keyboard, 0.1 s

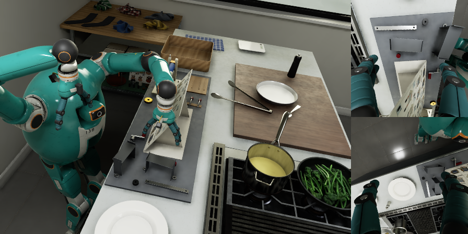R -280 673 819, 0 100 0, 43 0 90, 126, tips 0 -75 146, 12 74 147, -12 74 147. L 31 852 939, 0 100 1, -96 -1 29, 126, tips 0 75 146, 12 -74 146, -12 -74 146. Base. Camera 1078, 6 62 78, 99 -10 0

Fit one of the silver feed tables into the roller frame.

L> a1 f20 s4
